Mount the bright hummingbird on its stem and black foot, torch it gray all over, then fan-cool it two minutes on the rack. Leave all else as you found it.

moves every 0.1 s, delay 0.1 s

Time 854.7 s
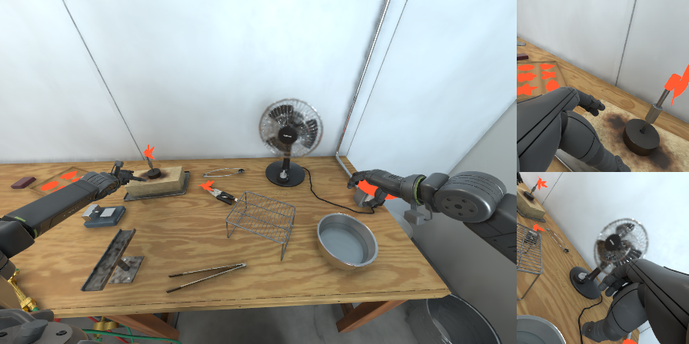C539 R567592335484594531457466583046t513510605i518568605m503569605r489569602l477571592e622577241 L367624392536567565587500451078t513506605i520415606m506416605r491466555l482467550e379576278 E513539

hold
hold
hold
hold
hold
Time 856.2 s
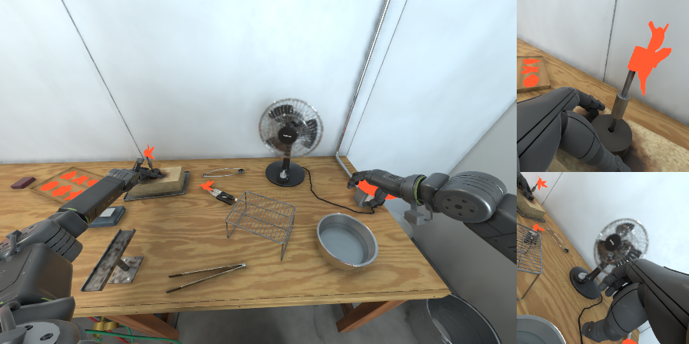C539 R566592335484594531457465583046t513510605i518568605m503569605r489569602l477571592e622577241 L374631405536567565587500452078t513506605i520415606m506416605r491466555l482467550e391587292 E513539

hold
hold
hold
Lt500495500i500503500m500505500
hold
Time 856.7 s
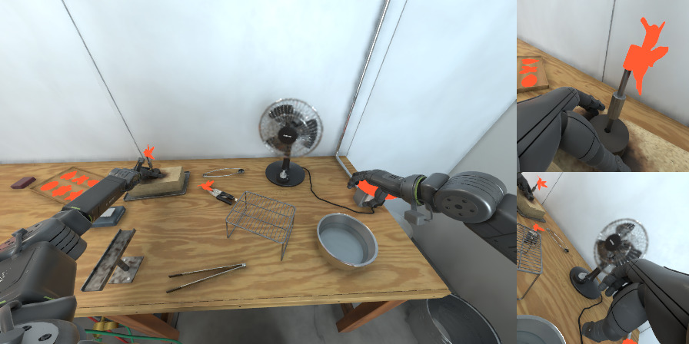C539 R566592335484594531457466583046t513510605i518568605m503569605r489569602l477571592e622577241 L374631405536567565588500452075t513505605i520417606m506417605r491466555l482467550e392587293 E513539

Li500503499m500505500
Lt500497499i500503499m500505500
Lt500496500i500504500m500505500
Lt500495500i500505500m500505500
Lt500494500i500506500m500505500
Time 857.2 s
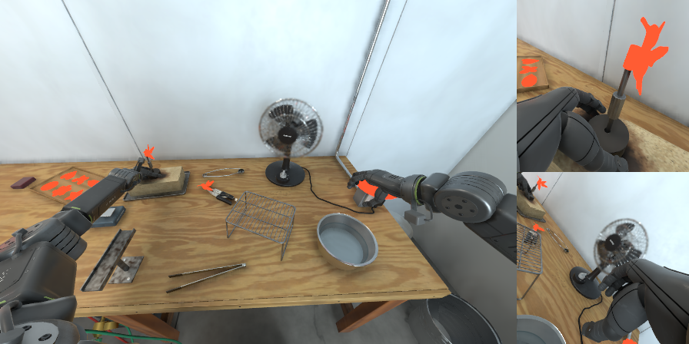C539 R566592335484594531457466583046t513510605i518568605m503569605r489569602l477571592e622577241 L374631405536567565588500452062t513498604i520422605m505425605r491466555l482467550e392587293 E513539

Lm500505500
Lt500495500i500505500m500505500
Lt499500500i500505500m499500500
Li500505500
Li500501500
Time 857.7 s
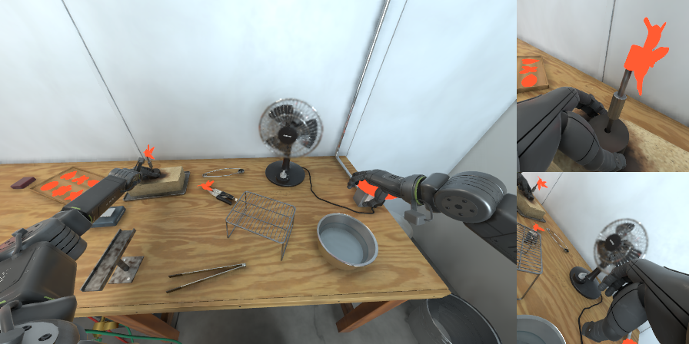C539 R566592335484594531457466583046t513510605i518568605m503569605r489569602l477571592e622577241 L374631405536567565588500452053t513495604i520430605m505428605r491466555l482467550e392587293 E513539

Lt501489500i500504500m500505500
Lt502478497i499509499m500511498r500500497l500500498
Lt502470495i499513498m500514497
Lt502472495i499514498
Lt502471494i499515498m500515497r500500498l501500498
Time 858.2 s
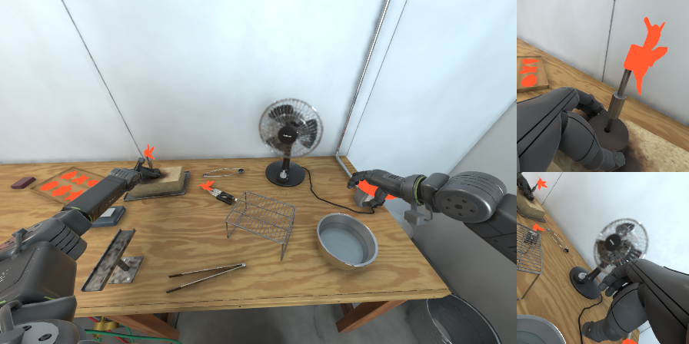C539 R566592335484594531457466583046t513510605i518568605m503569605r489569602l477571592e622577241 L374631405536567565588500452049t513492604i519431605m505430605r491466553l482467548e392587293 E513539

Lr500500498
Lr500500498l501500498
hold
Lr500500498l500500498
hold
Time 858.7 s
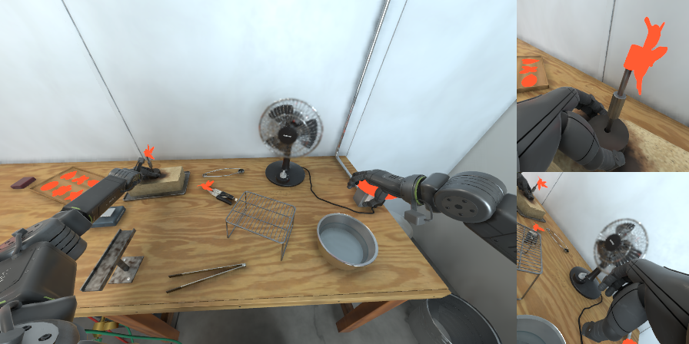C539 R566592335484594531457466583046t513510605i518568605m503569605r489569602l477571592e622577241 L374631405536567565588500452049t513492605i520431605m505430605r492466550l483467545e392587293 E513539

hold
Lr500499498l500499499
hold
hold
L501496499
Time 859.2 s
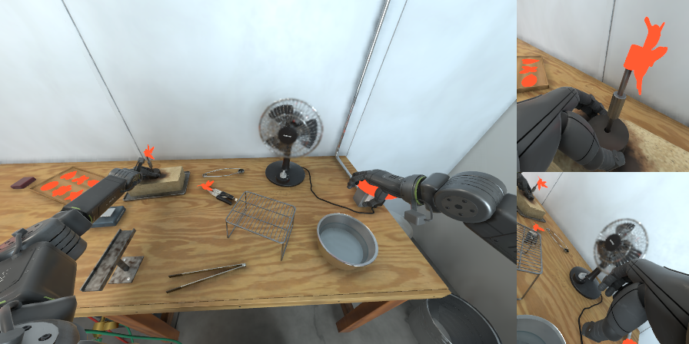C539 R566592335484594531457466583046t513510605i518568605m503569605r489569602l477571592e622577241 L374631405536567565588500452049t513492605i520431605m505430605r492466548l482466544e392587293 E513539

L501492499
L502487498
L503481496
L506475493
L509471490
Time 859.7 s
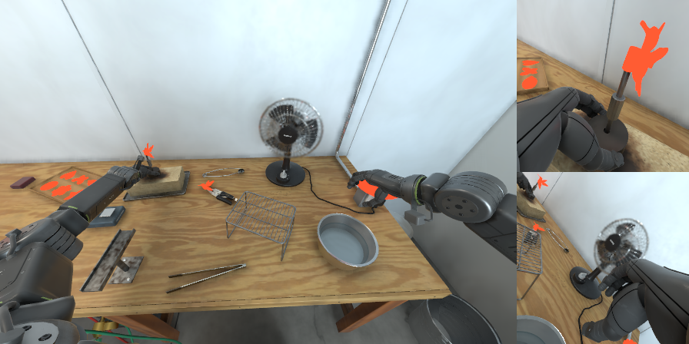C540 R566592335484594530457466583046t513510605i518568605m503569605r489569602l477571592e622577241 L375628405536567565588500452049t511492604i519431605m505430605r492466548l482466543e391586291 E513539

L511469488
L513470487
L511474488
L510479490t505472494r500499499l500499499
L507485493
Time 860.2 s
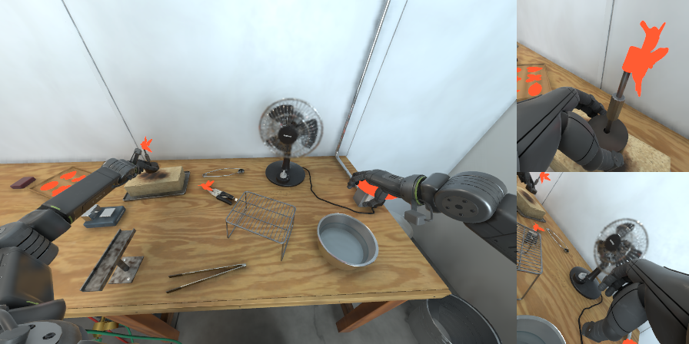C539 R566592335484594530457466583046t513510605i518568605m503569605r489569602l477571592e622577241 L379618402536567565588500452049t511492604i519431605m505430605r492466548l482466543e385582287 E513539

hold
hold
hold
hold
hold
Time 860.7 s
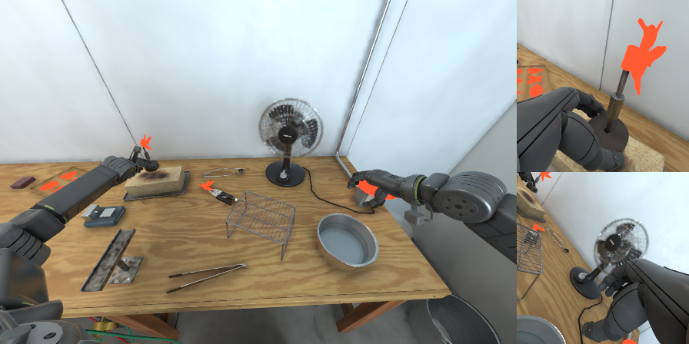C539 R566592335484594530457466583046t513510605i518568605m503569605r489569602l477571592e622577241 L380616401536567565588500452049t513492604i519431605m505430605r492465547l482465543e384580285 E513539

hold
hold
L501497498
hold
hold
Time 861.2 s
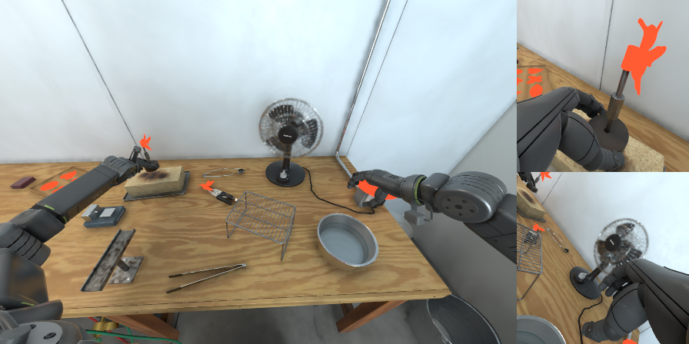C539 R566592335484594530457466583046t513510605i518568605m503569605r489569602l477571592e622577241 L380616401536567565588500452049t513492604i519431605m505430605r492465547l482465543e384580285 E513539

L509496494500503500500
L518495489500505500500
L531493483500510500500
L542491478500513500500
L549491474500515500500
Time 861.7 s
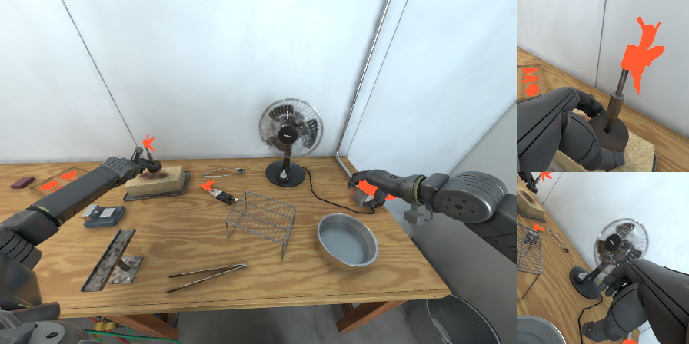C539 R566592335484594530457466583046t513510605i518568605m503569605r489569602l477571592e622577241 L386615398540567563585500447049t513492604i519431605m505430605r492465547l482465543e382579283 E513539

L553491472500516500500
L554491471500517500500
L555491471500517500500
L555490471500518499500
L555491471500518499500
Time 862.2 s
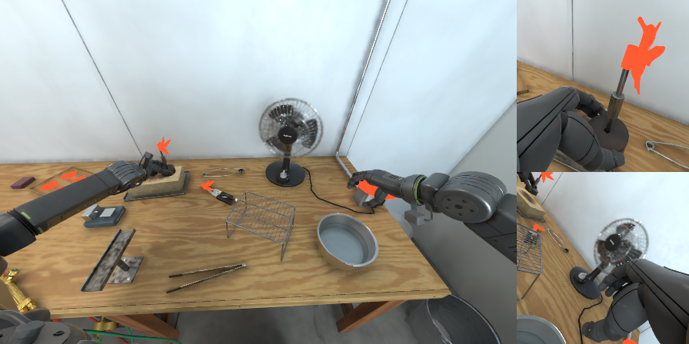C539 R566592335484594530457466583046t513510605i518568605m503569605r489569602l477571592e622577241 L405612388551567553572500431049t513492604i519431605m505430605r492465547l482465543e378573277 E513539

L555491471500518499500
L554491471500517500500
L555491472500518500500
L555492472500518500500
L555493472500518500500
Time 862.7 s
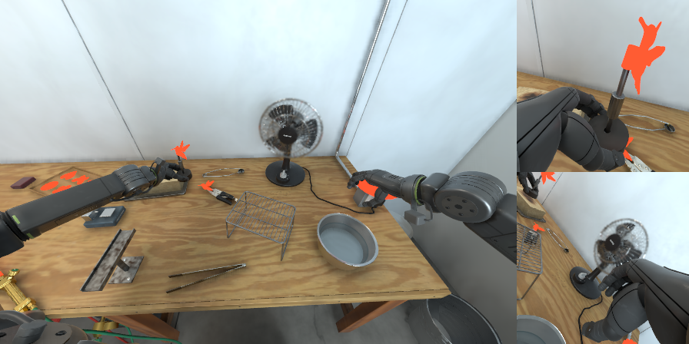C539 R566592335484594530457466583046t513510605i518568605m503569605r489569602l477571592e622577241 L426610378562567540555500416049t513492604i519431605m505430605r492465547l482465543e376570275 E513539

L555495472500518499500
L554496472500519500500
L554497472500519499500
L555497472500519500500
L555497472501519500500
